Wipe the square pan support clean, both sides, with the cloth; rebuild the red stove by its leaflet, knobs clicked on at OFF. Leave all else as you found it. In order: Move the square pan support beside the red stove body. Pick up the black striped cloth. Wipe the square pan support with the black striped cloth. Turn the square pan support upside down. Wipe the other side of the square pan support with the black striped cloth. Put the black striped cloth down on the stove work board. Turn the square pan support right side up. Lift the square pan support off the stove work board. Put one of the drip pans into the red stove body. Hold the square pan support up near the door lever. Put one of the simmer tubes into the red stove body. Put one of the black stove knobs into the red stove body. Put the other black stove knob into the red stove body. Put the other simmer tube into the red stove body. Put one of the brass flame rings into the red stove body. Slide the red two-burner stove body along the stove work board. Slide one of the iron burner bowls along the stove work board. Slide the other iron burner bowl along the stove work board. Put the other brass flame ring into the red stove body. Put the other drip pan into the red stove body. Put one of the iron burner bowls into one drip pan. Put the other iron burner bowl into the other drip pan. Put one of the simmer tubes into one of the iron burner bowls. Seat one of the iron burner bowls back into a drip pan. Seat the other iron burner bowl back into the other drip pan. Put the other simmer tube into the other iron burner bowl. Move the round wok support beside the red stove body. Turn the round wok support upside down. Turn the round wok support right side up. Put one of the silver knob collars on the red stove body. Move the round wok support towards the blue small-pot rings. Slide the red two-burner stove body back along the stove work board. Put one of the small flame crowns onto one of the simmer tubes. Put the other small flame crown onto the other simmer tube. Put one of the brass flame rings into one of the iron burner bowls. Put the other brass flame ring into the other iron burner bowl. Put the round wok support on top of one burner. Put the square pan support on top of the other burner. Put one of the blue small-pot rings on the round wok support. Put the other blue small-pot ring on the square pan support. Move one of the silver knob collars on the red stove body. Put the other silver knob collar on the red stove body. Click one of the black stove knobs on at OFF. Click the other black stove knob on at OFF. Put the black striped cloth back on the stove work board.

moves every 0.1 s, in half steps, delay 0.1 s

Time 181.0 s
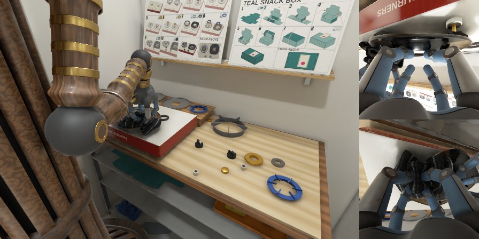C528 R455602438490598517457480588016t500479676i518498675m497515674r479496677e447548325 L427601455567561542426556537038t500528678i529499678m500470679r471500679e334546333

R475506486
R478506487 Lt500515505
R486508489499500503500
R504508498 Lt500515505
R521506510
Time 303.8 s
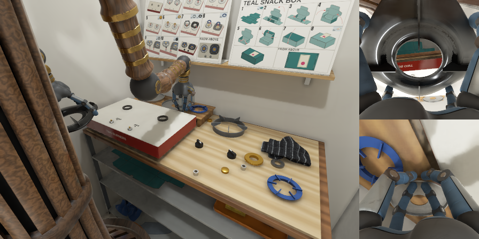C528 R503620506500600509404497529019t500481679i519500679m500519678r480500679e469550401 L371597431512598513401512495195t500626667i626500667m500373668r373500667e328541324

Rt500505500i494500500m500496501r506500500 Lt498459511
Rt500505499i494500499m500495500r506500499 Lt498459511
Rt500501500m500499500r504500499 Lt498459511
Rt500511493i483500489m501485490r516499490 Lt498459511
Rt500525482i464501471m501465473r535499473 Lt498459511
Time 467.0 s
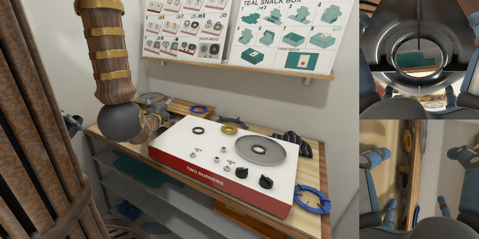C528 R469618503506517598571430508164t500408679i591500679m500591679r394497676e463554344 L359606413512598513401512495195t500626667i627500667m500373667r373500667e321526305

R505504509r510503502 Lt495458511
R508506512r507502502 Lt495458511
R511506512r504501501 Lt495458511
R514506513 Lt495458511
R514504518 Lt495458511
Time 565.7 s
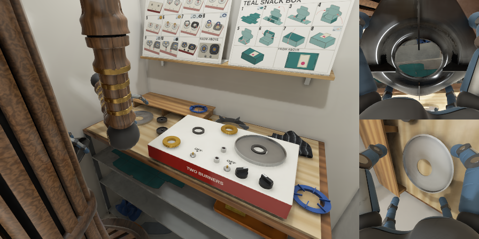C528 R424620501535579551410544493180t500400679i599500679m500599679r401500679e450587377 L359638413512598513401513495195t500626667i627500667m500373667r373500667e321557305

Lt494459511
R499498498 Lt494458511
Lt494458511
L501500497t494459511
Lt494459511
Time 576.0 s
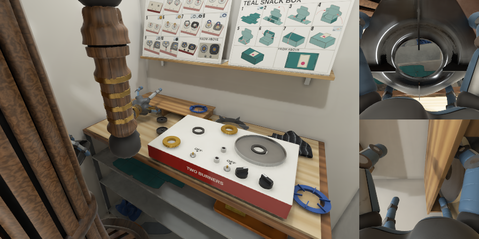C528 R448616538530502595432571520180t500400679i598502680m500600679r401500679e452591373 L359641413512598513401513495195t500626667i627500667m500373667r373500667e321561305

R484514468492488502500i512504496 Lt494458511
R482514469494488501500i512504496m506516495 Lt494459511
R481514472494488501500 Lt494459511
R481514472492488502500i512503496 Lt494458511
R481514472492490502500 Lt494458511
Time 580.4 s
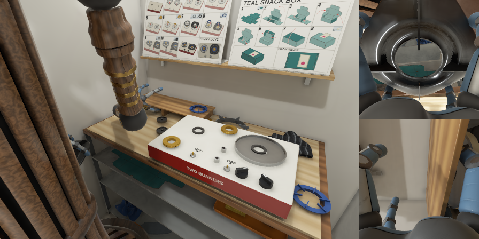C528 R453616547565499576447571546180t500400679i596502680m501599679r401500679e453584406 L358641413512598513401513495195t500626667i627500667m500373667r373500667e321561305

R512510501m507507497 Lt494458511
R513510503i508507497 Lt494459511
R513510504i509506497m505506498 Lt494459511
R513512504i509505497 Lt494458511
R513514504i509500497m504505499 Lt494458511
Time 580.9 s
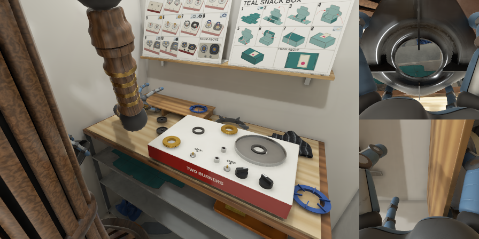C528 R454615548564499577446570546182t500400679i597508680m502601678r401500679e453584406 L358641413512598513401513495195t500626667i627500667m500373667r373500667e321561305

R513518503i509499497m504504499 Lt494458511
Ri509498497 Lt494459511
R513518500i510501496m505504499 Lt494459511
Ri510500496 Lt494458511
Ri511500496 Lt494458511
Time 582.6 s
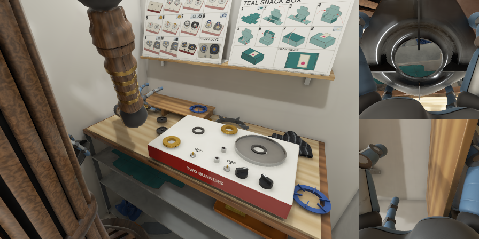C528 R453616551564498577447571546178t500400679i605497678m501598680r401500679e452583410 L359641413512598513401513495195t500626667i627500667m500373667r373500667e321561305

R498512492503496501500i504509498m505510497 Lt494459511r563499512
R498512487501492502500i502508498 Lt494458511
R498514483501488502500i502508499m505510497 Lt494458511
R496514479501484502500i502507499m505509496 Lt494458511r562499512
R496512475501480502500 Lt494459511
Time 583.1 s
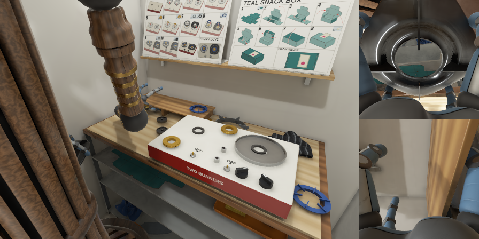C528 R452616550558498581444571542179t500400679i600501679m501598680r401500679e454584405 L358641413512598513401513495195t500626667i627500667m500373667r373500667e321561305

R496512475499480503500m504510496 Lt494459511r563499512
R496512475499480503500i506504498m504510497 Lt494458511
R496512475498480501500m504510497 Lt494458511
R496512475498480501500i507503497 Lt494458511r562499512
R494512476498480501500i508502497m504510497 Lt494459511
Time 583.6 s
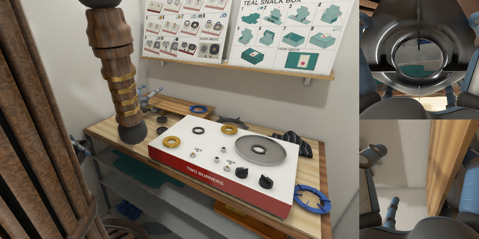C528 R450616546543500590436571531180t500400679i598503679m501599679r401500679e455589390 L358641413512598513401513495195t500626667i627500667m500373667r373500667e321561305

R492512475496482502500 Lt494459511r563499512
R488512472496486502500i509501497 Lt494458511
R485510472496488502500 Lt494458511
R484510472496488502500i509502497m503511496 Lt494458511r562499512
R482510473496488500500i509502497 Lt494459511
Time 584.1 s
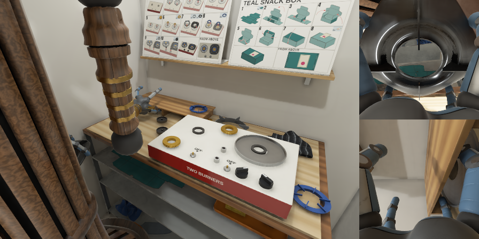C528 R448616541531502595432571521179t500400679i599501679m501598679r401500679e453591377 L359641413512598513401513495195t500626667i627500667m500373667r373500667e321561305

R482510473496488500500m503512496 Lt494459511r563499512
R482510473496490502500m503514497 Lt494458511
R480510474496490502500i507501498m503515496 Lt494458511
R478510475496490502500m502515496 Lt494458511r562499512
R479510477495490503500 Lt494459511
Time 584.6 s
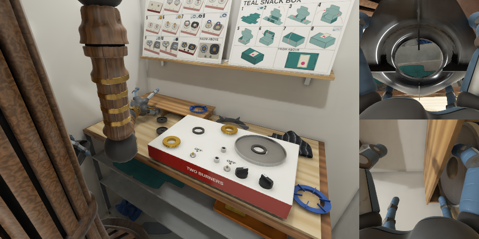C528 R443616535521504598430571512177t500400679i601501679m501597680r401500679e450591368 L359641413512598513401513495195t500626667i627500667m500373667r373500667e321561305

R479510477494492501500m502516495 Lt494459511r563499512
R479510477496494500500i505501498m502517495 Lt494458511
R477510478496494502500 Lt494458511
R481510480496494502500i504501498m502518494e485498479 Lt494458511r562499512
R485510483m502518494 Lt494459511
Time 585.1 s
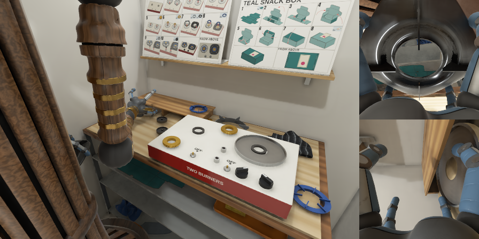C528 R438617531515507599429570506178t500400679i601500679m500597680r401500679e448591362 L359641413512598513401513495195t500626667i627500667m500373667r373500667e321561305

R489510488497496499500i504502499m502518494 Lt494459511
R491510491m503518494 Lt494458511r563499512
Lt494458511
R495510494m504519494 Lt494458511
Lt494459511r562499512
Ri503502498m504519493 Lt494459511
R493508495m504519493 Lt494458511
R493506495 Lt494458511r563499512
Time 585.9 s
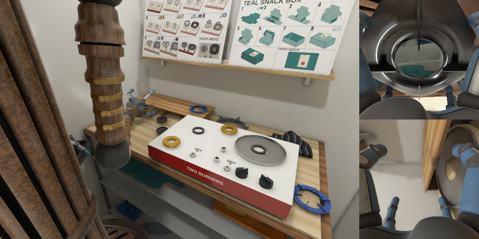C528 R437617529514507599429571505179t500400679i601500679m499599679r401500679e446591360 L359641413512598513401513495195t500626667i627500667m500373667r373500667e321561305

R494502492498500501500m504519493 Lt494458511
R494498485498502501500i503500499m504519493 Lt494459511
R493494477500506500500 Lt494459511r562499512
R492494466501512497500i502500500 Lt494458511
R489496456503516496500i500500501m503509497 Lt494458511
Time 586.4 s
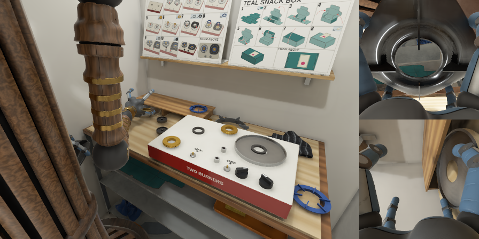C528 R436615527516507598429570507188t500400679i602501678m500607676r401500679e445591358 L359641413512598513401513495195t500626667i627500667m500373667r373500667e321561305

R487502448505518497500i498499501m503505498 Lt494458511r563499512
R486506446505518497500i497499501m503502499 Lt494459511
R488512450505516497500m503500500 Lt494459511
R491514460507512496500m503499500 Lt494458511r562499512
R492518471507508496500m504499500 Lt494458511
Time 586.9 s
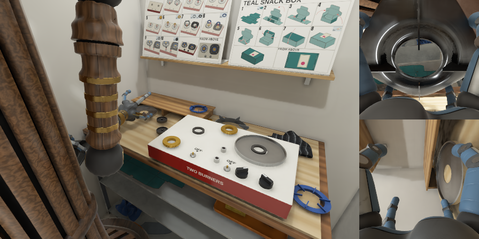C528 R433615515531503595431570521188t500400679i601500679m500608676r401500679e443590352 L358641413512598513401513495195t500626667i627500667m500373667r373500667e321561305

R494516480504504495500m505500500 Lt494458511
R495514487i499500500m506502500 Lt494459511r563499512
R500512491500500496500 Lt494459511
Rm508506499 Lt494458511
Lt494458511r562499512
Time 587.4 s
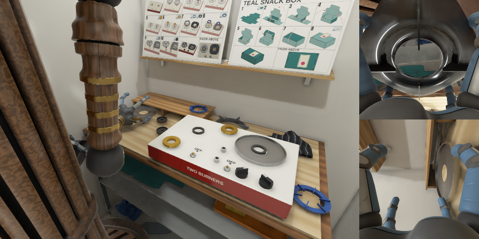C528 R432618510535497594433569527178t500400679i600500679m497598679r401500679e444590352 L358641413512598513401513495195t500626667i627500667m500373667r373500667e321561305

R501506497m510507498 Lt494458511
Lt494459511
R501504497m511508497 Lt494459511r563499512
R503502496 Lt494458511
R502498499m511509497 Lt494458511
R497494504496502497500 Lt494458511r562499512
R493490508495508498500m510508497 Lt494459511
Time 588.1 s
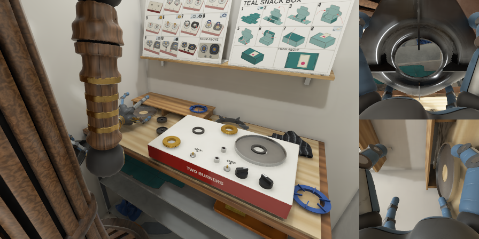C528 R432617510535497594433569528179t500400679i600500679m500599679r401500679e444590351 L358641413512598513401513495195t500626667i627500667m500373667r373500667e321561305

R489488517491514500500 Lt494459511
R481490525489518501500 Lt494458511r563499512
R477492530489520501500m503505498 Lt494458511
R479498529490520503500m502503499 Lt494458511
R483500524492518502500m500502499 Lt494459511r562499512
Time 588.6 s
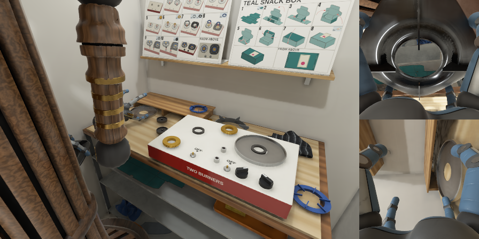C528 R428614515547503588436570532184t500400679i600500679m509603677r401500679e446591365 L358641413512598513401513495195t500626667i627500667m500373667r373500667e321561305

R488502515494512501500m498502499 Lt494459511
R493502508496506500500m498502499 Lt494458511
R496500502496502502500m497502500 Lt494458511r563499512
Rm497502500 Lt494458511
R501498497500500500500m496502500 Lt494459511
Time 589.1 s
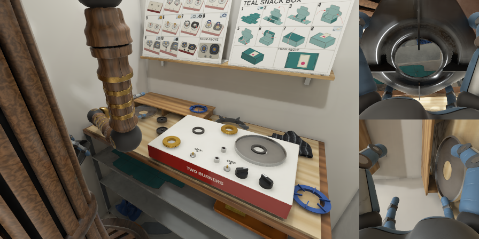C528 R425615519555508583438570535182t500400679i600500679m506601678r401500679e451590381 L359641413512598513401513495195t500626667i627500667m500373667r373500667e321561305

Rm495500500 Lt494459511r562499512
Rm496498500 Lt494458511
Rm498497501 Lt494458511
R501502497 Lt494458511r563499512
R499504498 Lt494459511
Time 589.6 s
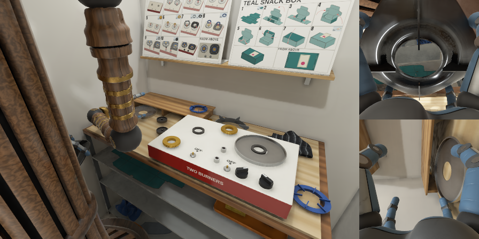C528 R425615519555508583438570534182t500400679i600500679m500601678r401500679e451590381 L358641413512598513401513495195t500626667i627500667m500373667r373500667e321561305

R499506498502500499500 Lt494459511
R502508499 Lt494458511r562499512
R502506499502502499500 Lt494458511
R501504497 Lt494458511
Rm502501500 Lt494459511r563499512
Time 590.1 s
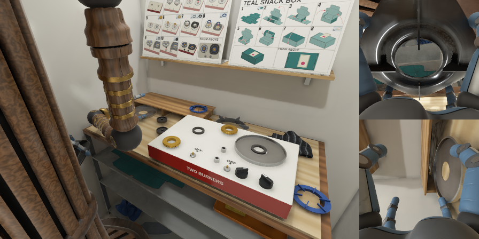C528 R425617518556507583439570536179t500400679i598499679m498599679r401500679e451590382 L358641413512598513401513495195t500626667i627500667m500373667r373500667e321561305

R502502499i502502500 Lt494459511
Rm503502499 Lt494458511
Ri503503499m503503499 Lt494458511r562499512
R502502499i504504499m504503499 Lt494458511
R502504499m504504499 Lt494459511
R505506502498500501500 Lt494459511r563499512
R511506503i505505499 Lt494458511
R519508506m505505499 Lt494458511
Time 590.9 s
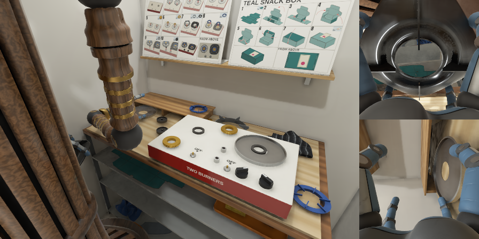C528 R425617519556507582439570536178t500400679i598498679m498598679r401500679e451590383 L358641413512598513401513495195t500626667i627500667m500373667r373500667e321561305

R527510509498502501500 Lt494458511r562499512
R534510514i506506499m506506499 Lt494459511
R539510516500504500500i507506498 Lt494459511
R543510518i508506498m507505498 Lt494458511r563499512
R544510520501504497500i509507497m508504498 Lt494458511
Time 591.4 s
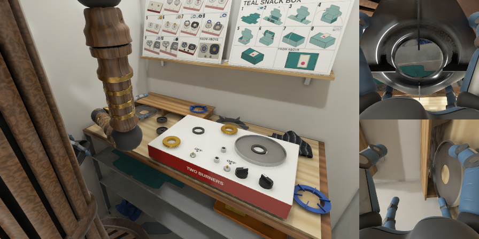C528 R431617521557509582438570536180t500400679i596498680m497600679r401500679e452590382 L358641413512598513401513495195t500626667i627500667m500373667r373500667e321561305

R540510522i510507497 Lt494458511r562499512
R538510526499504498500i511507497m509504498e517496529 Lt494459511
R534510527499506498500i512507497m509504499e519494537 Lt494459511
R532510527500506496500 Lt494458511r563499512
R523512522i512508497 Lt494458511
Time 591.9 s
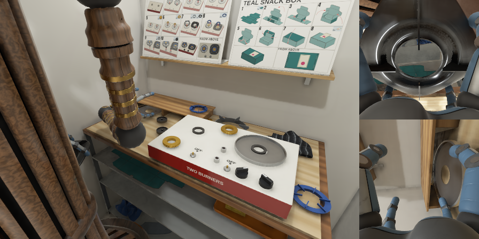C528 R439617527560510580439569538181t500400679i597499679m499600678r401500679e455590386 L358641413512598513401513495195t500626667i627500667m500373667r373500667e321561305

R519512515501504497500i512508497m508504499 Lt494458511r562499512
R515512508 Lt494459511
R512512505 Lt494459511
Ri512509496 Lt494458511r563499512
Lt494458511
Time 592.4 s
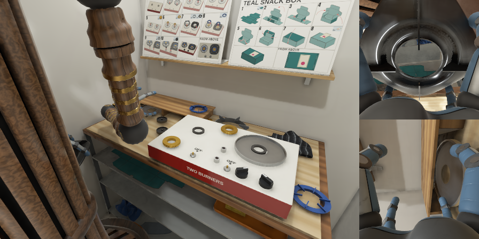C528 R442616530561510578440570539180t500400679i599499679m500600679r401500679e456589390 L358641413512598513401513495195t500626667i627500667m500373667r373500667e321561305

Lt494458511r562499512
Lt494459511
R507510501i512510496 Lt494459511
R504504500 Lt494458511r563499512
R501498497m507504498 Lt494458511
R495496491 Lt494458511r562499512
R487494484502498499500m503501499 Lt494459511
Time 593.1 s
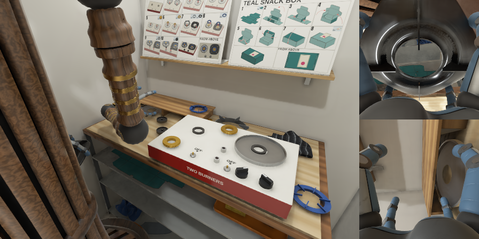C528 R442615530562509578440570539183t500400679i602503678m504602678r401500679e456589390 L359641413512598513401513495195t500626667i627500667m500373667r373500667e321561305

R479494477502496499500i508505497 Lt494459511
R476498474502496499500m501500500 Lt494458511r563499512
R479502477504498498500i496496501m499499500 Lt494458511
R484510481504498498500i491493503m498499501 Lt494458511r562499512
R493512490i491493503m497499501 Lt494459511
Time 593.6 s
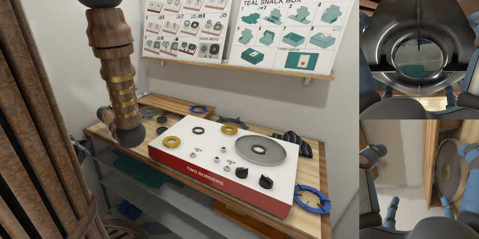C528 R437615525560507580441571538181t500400679i607505676m505600678r401500679e454590386 L359641413512598513401513495195t500626667i627500667m500373667r373500667e321561305

R502514499502498499500m496501500 Lt494459511
R513512509m497503499 Lt494458511r563499512
R523510515m499505499 Lt494458511
R530506523m502507498 Lt494458511r562499512
R532504527 Lt494459511
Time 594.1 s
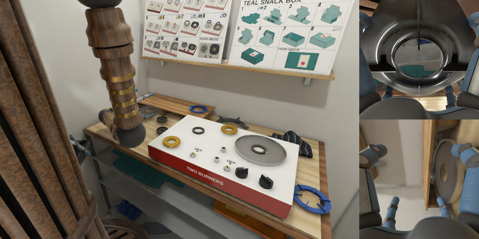C528 R439618527559505581440570539176t500400679i601500679m495596680r401500679e454590386 L358641413512598513401513495195t500626667i627500667m500373667r373500667e321561305

R532502528499502498500m505508498 Lt494459511
R531504529m506508498 Lt494458511r563499512
R526504529 Lt494458511
R524504528498504496500i499501500m507508498 Lt494458511r562499512
R518504522m508508498 Lt494459511
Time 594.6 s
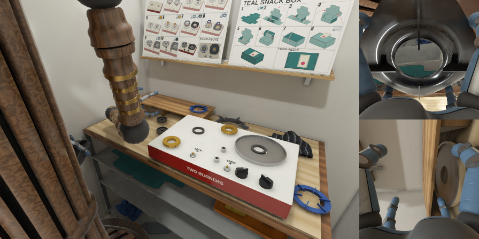C528 R445618534559506581439569539178t500400679i600500679m495598679r401500679e456589391 L358641413512598513401513495195t500626667i627500667m500373667r373500667e321561305

R514504515m509508498 Lt494459511
R511504508m510508498 Lt494458511r563499512
Rm511508498 Lt494458511
Rm511508498 Lt494458511r562499512
Rm511507497 Lt494459511
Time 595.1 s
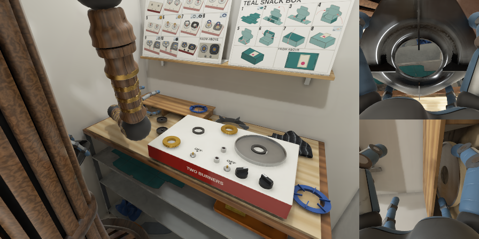C528 R447617537559506580439569540181t500400679i600500679m498600679r401500679e458588394 L358641413512598513401513495195t500626667i627500667m500373667r373500667e321561305

R504508500499502494500 Lt494459511
Rm511507497 Lt494458511
Ri499500501 Lt494458511r563499512
R507508501i499501501m511508497 Lt494458511
Rm511508497 Lt494459511r562499512
R508508503m511508497 Lt494459511
R510508506i498501500m511508497 Lt494458511
R511508508m511508497 Lt494458511
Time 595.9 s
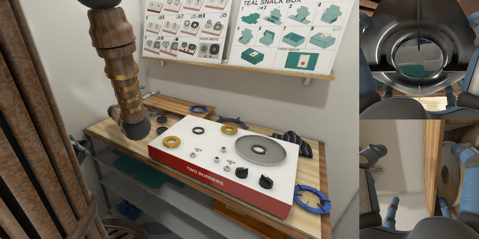C528 R447617538559506580439568540180t500400679i600499679m499599679r401500679e458588395 L358641413512598513401513495195t500626667i627500667m500373667r373500667e321561305

R513508509m511508497 Lt494458511
R513510509 Lt494459511
R514510511i499502500 Lt494459511m500566512
R514510511 Lt494458511
R514510511i500502500 Lt494458511
